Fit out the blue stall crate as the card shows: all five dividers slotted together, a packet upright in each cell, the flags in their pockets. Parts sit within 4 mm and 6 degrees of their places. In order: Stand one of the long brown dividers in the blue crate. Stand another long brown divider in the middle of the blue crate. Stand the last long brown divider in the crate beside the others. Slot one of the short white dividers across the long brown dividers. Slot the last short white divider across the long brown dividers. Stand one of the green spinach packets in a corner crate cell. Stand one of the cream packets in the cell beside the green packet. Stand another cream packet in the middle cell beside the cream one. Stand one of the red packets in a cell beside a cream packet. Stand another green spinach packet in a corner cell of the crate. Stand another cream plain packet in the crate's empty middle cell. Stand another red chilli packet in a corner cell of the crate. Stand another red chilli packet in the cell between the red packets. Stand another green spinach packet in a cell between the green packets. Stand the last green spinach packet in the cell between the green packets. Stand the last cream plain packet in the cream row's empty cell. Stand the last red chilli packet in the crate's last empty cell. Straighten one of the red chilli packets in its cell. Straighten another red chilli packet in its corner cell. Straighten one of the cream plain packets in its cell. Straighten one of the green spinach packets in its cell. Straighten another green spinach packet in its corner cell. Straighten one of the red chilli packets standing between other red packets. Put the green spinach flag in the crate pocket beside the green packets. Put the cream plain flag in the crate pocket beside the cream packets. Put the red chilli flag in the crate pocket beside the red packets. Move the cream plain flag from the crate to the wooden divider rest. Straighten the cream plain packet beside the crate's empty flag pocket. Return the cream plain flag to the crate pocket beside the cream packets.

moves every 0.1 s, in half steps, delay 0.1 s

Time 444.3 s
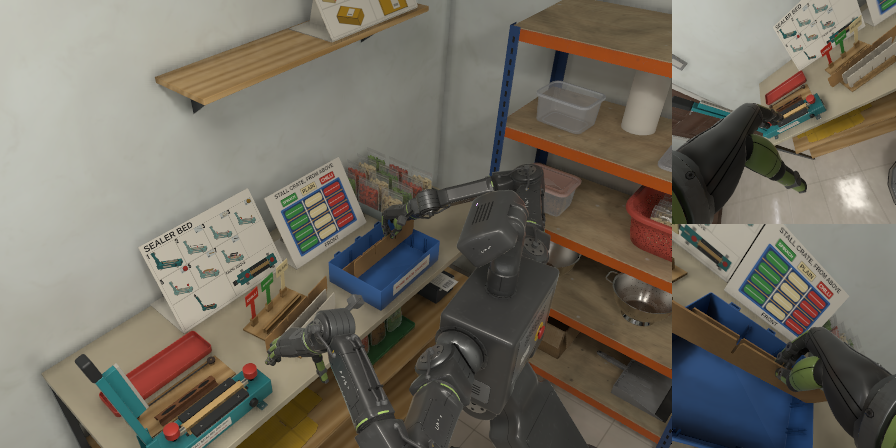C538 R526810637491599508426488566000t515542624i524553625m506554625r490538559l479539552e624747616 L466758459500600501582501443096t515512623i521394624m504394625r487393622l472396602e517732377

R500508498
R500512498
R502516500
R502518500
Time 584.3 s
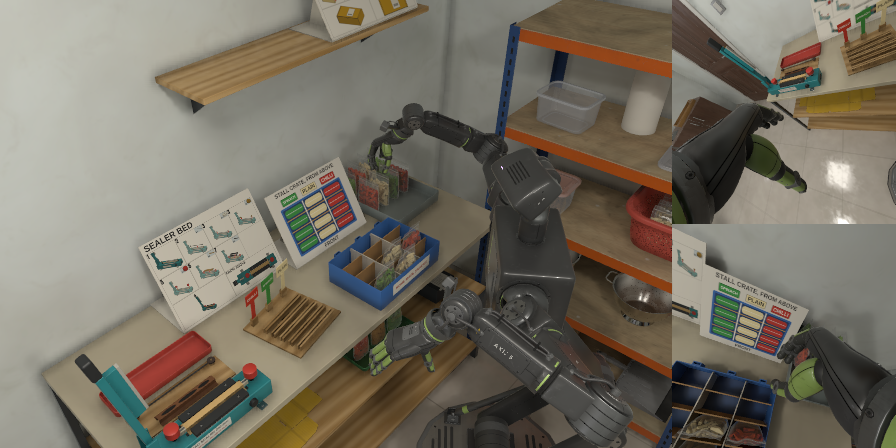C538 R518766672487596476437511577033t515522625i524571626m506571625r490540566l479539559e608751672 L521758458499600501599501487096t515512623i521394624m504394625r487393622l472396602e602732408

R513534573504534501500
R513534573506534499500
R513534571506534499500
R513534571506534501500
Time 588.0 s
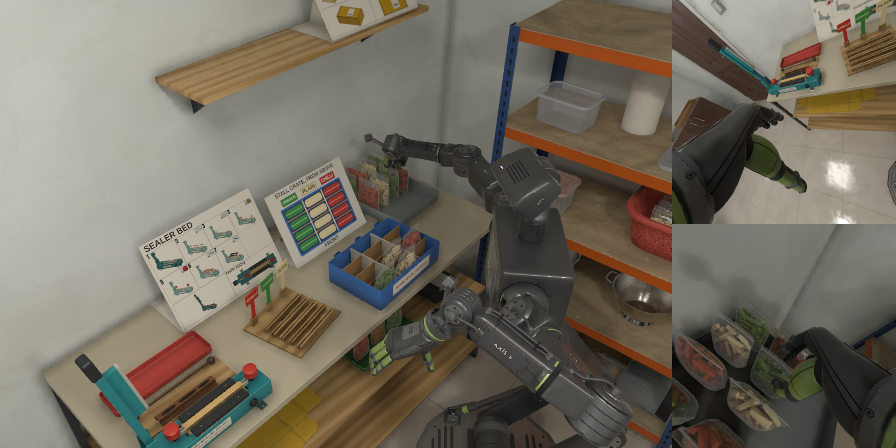C538 R530816746481597514544496589033t515522625i524571626m506571625r490540566l479539559e589760670 L521758458499600501599501487096t515512623i521394624m504394625r487393622l472396602e602732408

hold
hold
hold
hold
Rt500508500i497493500m498492500
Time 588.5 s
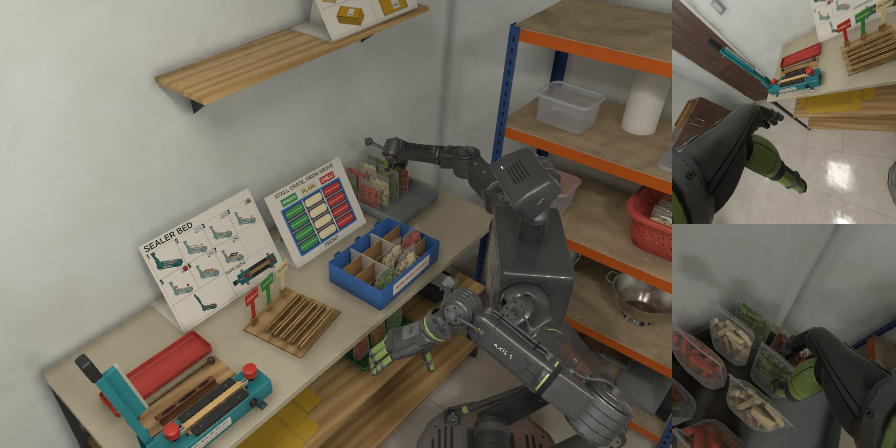C538 R530818745481597514545496589033t515522625i524571626m506571625r490540566l479539559e589761670 L521758458499600501599501487096t515512623i521394624m504394625r487393622l472396602e602732408

Rt500519499i498493500m497492501
Ri499492500m498491501
Ri500492500m499490499
Ri500491499m500488497
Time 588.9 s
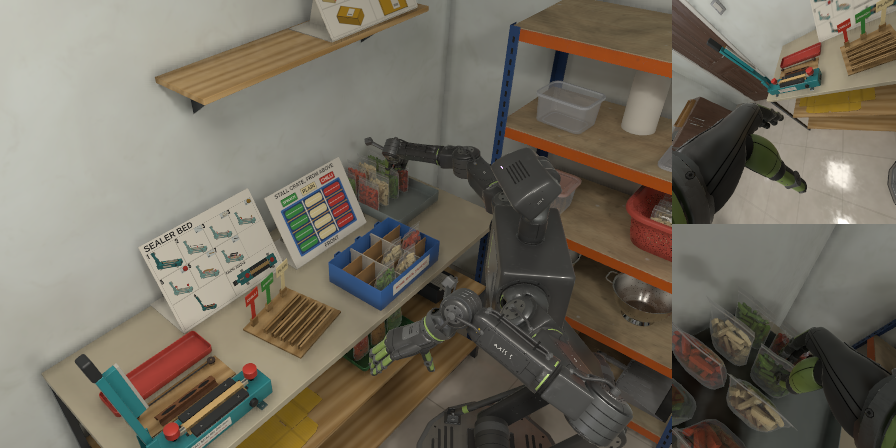C538 R530818745481597514545496589011t515537625i522564626m504563626r490540566l479539559e589761670 L521758458499600500599501487096t515512623i521394624m504394625r487393622l472396602e602732408

Ri499490498
Ri499491498
Rm501497499
Rt501504499
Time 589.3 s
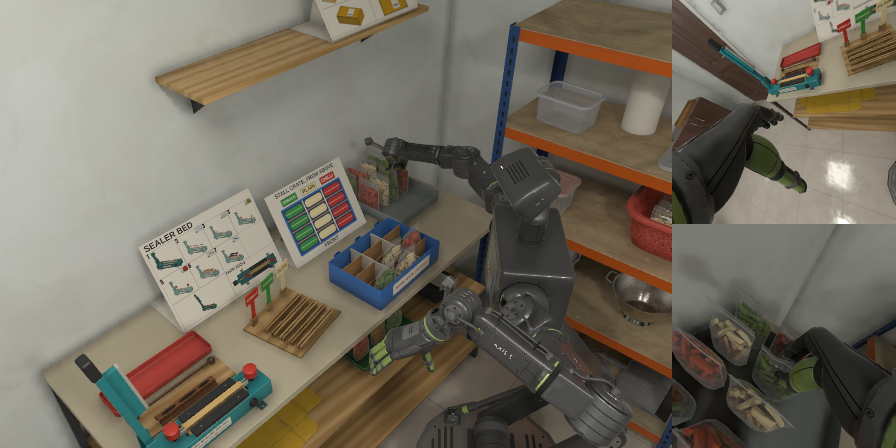C538 R530818746481597514545496589003t514537625i521556625m504554624r490540566l479539559e589761670 L521758458499600500599501487096t515512623i521394624m504394625r487393622l472396602e602732408

hold
Ri500497499
hold
hold
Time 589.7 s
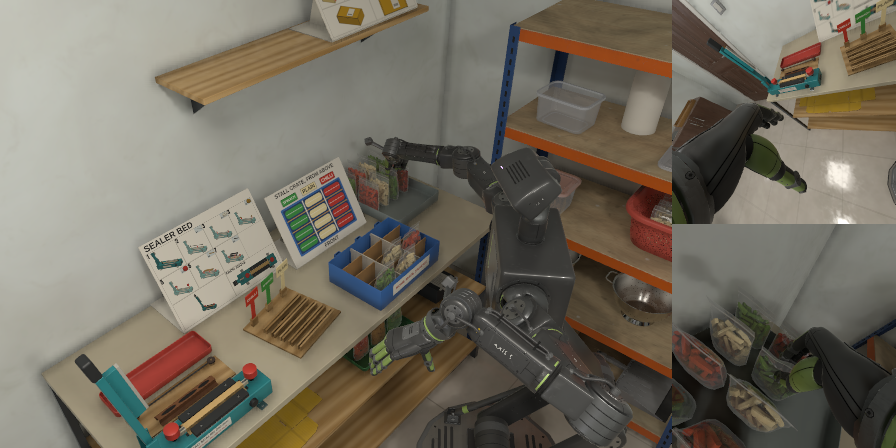C538 R530818746481597514545496589002t515537625i521555625m504554625r490540566l479539559e589761670 L521758458499600500599501487096t515512623i521394624m504394625r487393622l472396602e602732408

R500474498
R500446498
R502422498
R502408498
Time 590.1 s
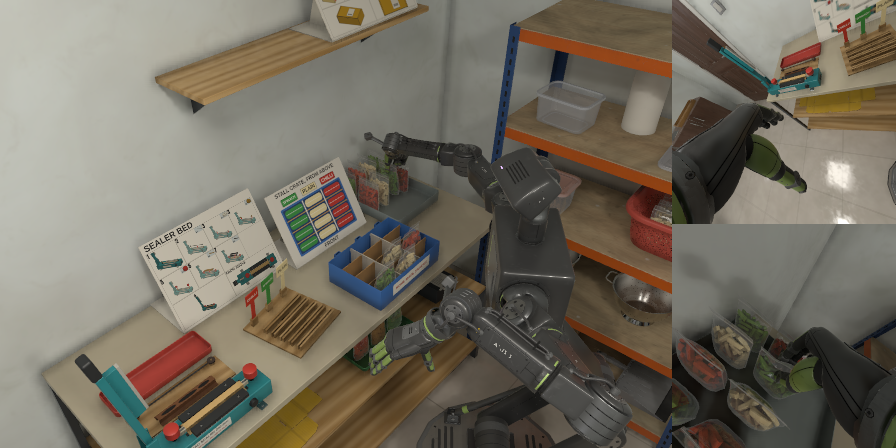C538 R530811746481597514545496589002t515537625i521555625m504554625r490540566l479539559e590759670 L521758458499600500599501487096t515512623i521394624m504394625r487393622l472396602e602732408

R502400498
R501394496e498466498 Le500500500
R498394488500496500500
R491402475500492500500
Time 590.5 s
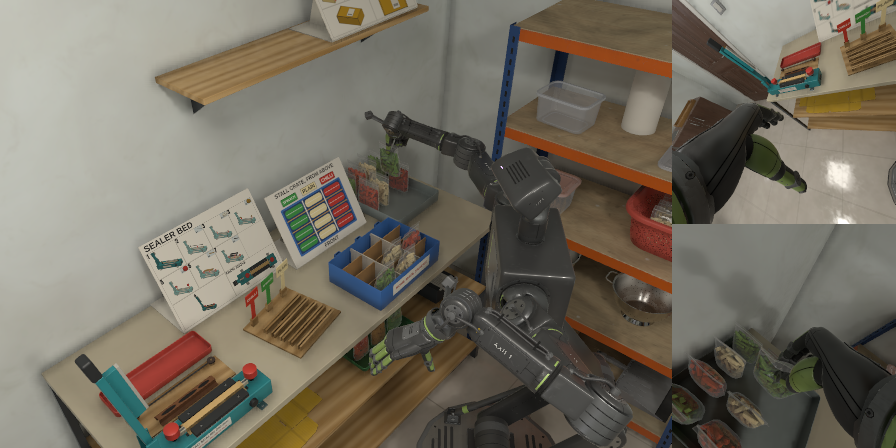C538 R530789745480597514544496590002t515537625i521554625m504554625r490540566l479539559e591753670 L521758458499600500599501487096t515512623i521394624m504394625r487393622l472396602e602732408

R483436446500482500500
R473470418500470500500
R470490406500464500500
R470496404500464500500
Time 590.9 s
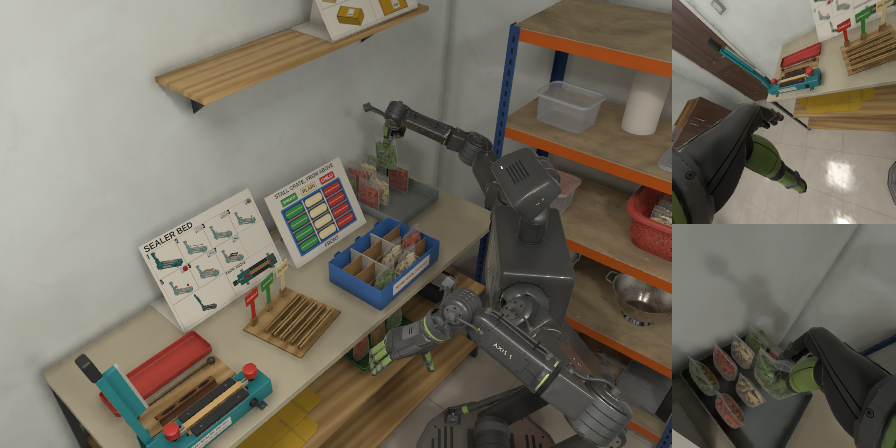C538 R526777732478597511528496596002t515537625i521554625m504554625r490540566l479539559e596751671 L521758458499600500599501487096t515512623i521394624m504394625r487393622l472396602e602732408

R470502404500464500500
R468504405498464500500
R467508403498464500500
R467512403500464500500
